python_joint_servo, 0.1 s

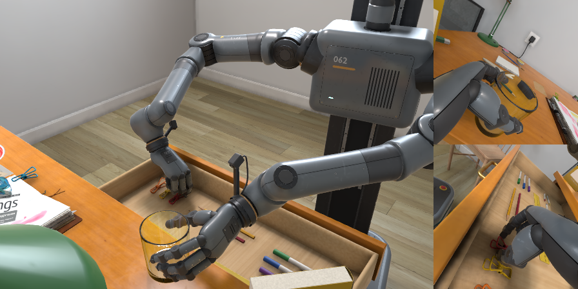R joints -7 83 -7 104 116 -61 -71, 434 -406 718, 0 1 -100, 32 95 1, 11, tips 17 27 124, 25 66 125, 6 44 75, -13 40 67. L joints 76 10 -61 47 -161 23 -49, 756 -217 888, 35 -87 -35, -93 -38 0, 81, tips 17 2 124, 28 -96 125, 6 -94 124, -17 -92 121. Torso joints 520. Camera 1176 106 1404, -76 -40 -51, -46 89 0
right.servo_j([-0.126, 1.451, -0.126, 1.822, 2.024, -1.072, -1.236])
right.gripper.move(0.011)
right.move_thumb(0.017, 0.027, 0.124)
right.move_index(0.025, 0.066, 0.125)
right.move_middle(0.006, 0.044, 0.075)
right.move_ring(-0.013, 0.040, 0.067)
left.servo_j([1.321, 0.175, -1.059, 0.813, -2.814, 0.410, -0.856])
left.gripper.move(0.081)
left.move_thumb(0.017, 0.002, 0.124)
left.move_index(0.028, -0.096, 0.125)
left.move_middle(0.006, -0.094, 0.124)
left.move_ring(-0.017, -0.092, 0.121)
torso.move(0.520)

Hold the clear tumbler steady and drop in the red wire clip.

right.servo_j([-0.121, 1.446, -0.133, 1.818, 2.019, -1.072, -1.236])
right.gripper.move(0.003)
right.move_thumb(0.017, 0.033, 0.124)
right.move_index(0.025, 0.060, 0.125)
left.servo_j([1.322, 0.173, -1.060, 0.807, -2.811, 0.407, -0.858])
left.gripper.move(0.066)
left.move_thumb(0.017, -0.008, 0.125)
left.move_index(0.028, -0.092, 0.126)
left.move_middle(0.006, -0.091, 0.124)
left.move_ring(-0.017, -0.090, 0.121)
